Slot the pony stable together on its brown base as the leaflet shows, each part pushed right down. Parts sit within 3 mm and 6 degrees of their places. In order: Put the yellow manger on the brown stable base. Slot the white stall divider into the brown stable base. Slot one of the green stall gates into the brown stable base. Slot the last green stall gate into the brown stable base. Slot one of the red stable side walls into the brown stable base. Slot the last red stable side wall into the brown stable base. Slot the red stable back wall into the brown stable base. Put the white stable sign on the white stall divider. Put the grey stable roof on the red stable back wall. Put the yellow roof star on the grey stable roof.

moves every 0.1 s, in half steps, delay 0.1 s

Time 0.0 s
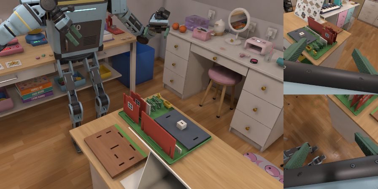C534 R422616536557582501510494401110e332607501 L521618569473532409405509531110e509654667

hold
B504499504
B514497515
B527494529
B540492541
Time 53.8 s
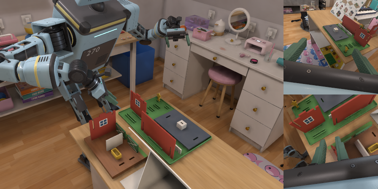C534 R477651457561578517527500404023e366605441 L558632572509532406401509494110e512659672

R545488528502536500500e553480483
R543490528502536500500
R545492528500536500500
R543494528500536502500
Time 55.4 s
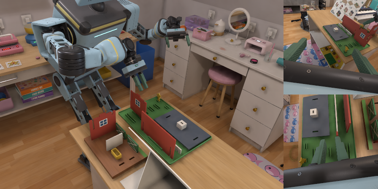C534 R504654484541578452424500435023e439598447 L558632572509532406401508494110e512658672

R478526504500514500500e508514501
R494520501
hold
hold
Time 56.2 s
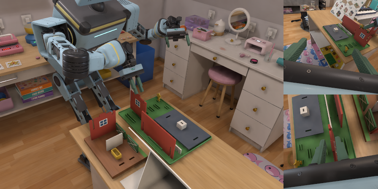C534 R501659484538578450420500440023e441601448 L558632572509532406401509494110e512658672

R502552500
R500546500
R500530500
R500516500
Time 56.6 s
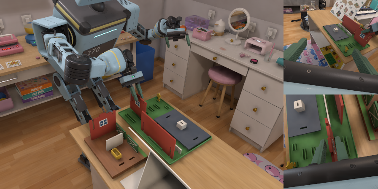C534 R501670484537578450420500440023e442608448 L558632572509532406401509494110e512658672

hold
hold
hold
R500500500500500500477
hold
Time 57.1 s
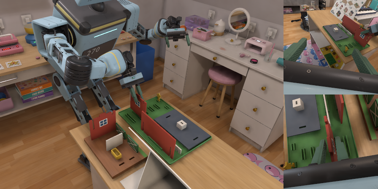C534 R501670484537578450420500440019e442609448 L558632572509532406401509494110e512658672

hold
hold
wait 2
R500494500
R500484500
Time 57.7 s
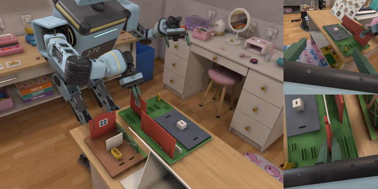C534 R501670484537578450420500440006e442609448 L558632572509532406401509494110e512658672

R502460502500498500500e496470496
R504428504500492500500e492450497
R504406504500486500500e481440494
R500398500500484500500e471438491
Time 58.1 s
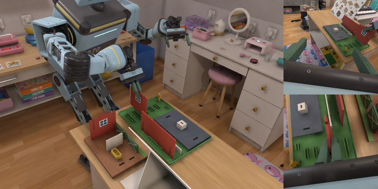C534 R502659484539578452423500436006e439599447 L558632572509532406401508494110e512658672

R493396495500482500500e461442485
R485398489500480500500e446446485
R476402480500478500500e428454476
R467410471500474500500e409468472
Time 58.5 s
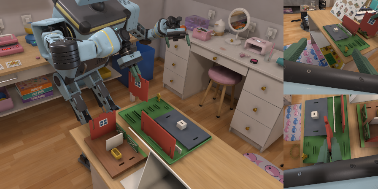C534 R500636483546578458433500426006e427588443 L558633572509532406401508494110e512658672

R458420460500470498500e389480472
R450440452500466500500
R449458446500464500500
R451478442500464500500
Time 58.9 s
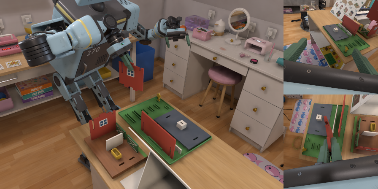C534 R490620474555578470453500412006e401587437 L558632572509532406401508494110e512658672

R454498436500464500500
R458514433500464500500
R466528431500464500500
R476538428500464500500
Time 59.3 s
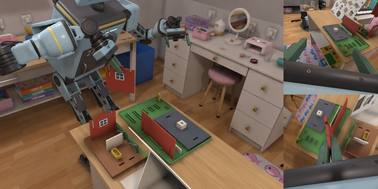C534 R480621460561578487479501402006e376598438 L558632572509532406401509494110e512658672

R485546425500464500500
R493552426498464500500
R503552425498464498500e490512501
R514552427498464498500e512504495
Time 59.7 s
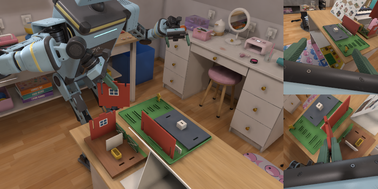C534 R477632444562578505506501400006e368603440 L558632572509532406401509494110e512658672

R522548430498464500500e535508489
R526546431498464500500
R532542433500464500500
R534536435500464500500
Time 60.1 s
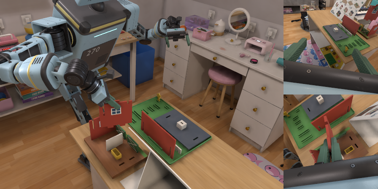C534 R482642428559578522533501406006e379606437 L558632572509532406401509493110e512658672

R537530437498466500500
R535526441498468500500
R530524451498472500500
R519538470498482500500
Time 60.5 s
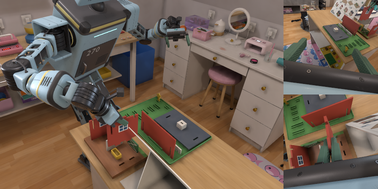C534 R489648416552578535554502416006e394608435 L558632572509532406401509493110e512658672

R509550485
R499556494
R500552498
R500540500
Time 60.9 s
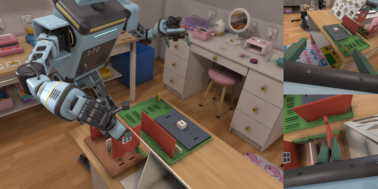C534 R492659412549578539561501421006e403614435 L558632572509532406401509494110e512658672

R500526500
hold
hold
hold
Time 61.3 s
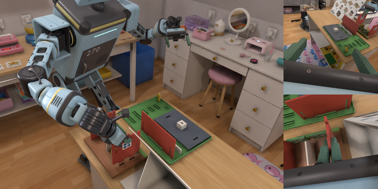C534 R492664412549578539561501420006e403615436 L558632572509532406401509494110e512658672

R500500500
R500502500500498500500
R502508498
R502514496
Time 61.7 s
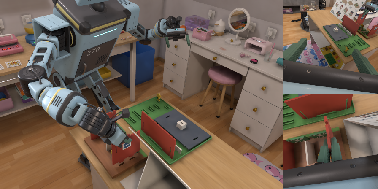C534 R492665411549578539561501421006e404615436 L558632572509532406401509494110e512658672

R502516496
R502514498
R500514500
R498514500
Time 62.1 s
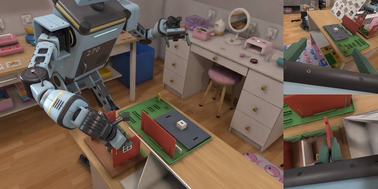C534 R492668411549578539561501421006e405617436 L558632572509532406401509494110e512658672

R498512500
R500510500e500496502
hold
hold
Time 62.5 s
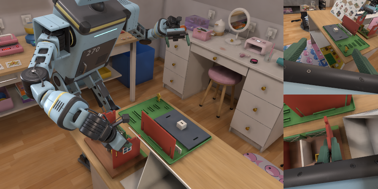C534 R492670411549578539561501421006e405617436 L558632573509532406401509494110e512658672

hold
R500506500500500502517
hold
R500506502500500500500
hold
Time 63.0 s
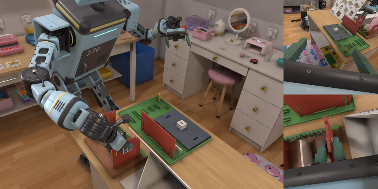C534 R492670411549578539561501421022e405617436 L558632572509532406401508494110e512658672

hold
R500494498
R500484498
R500468500
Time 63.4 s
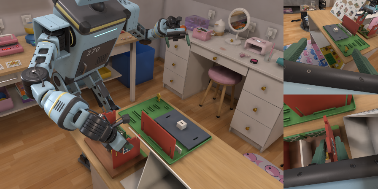C534 R492670411549578539561501421023e405616436 L558632572509532406401509494110e512658672

R500452500
R500438500
R500432502
R505440510500508500500
